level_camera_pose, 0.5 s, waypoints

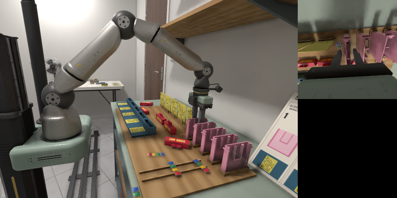R 228 263 637, 0 100 0, 31 0 -95, 36. Base. Camera 364, 1 26 97, 100 -3 0
R557566409500600500531500405036 B500500500

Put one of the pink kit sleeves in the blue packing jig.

R557566409501600500531500405008
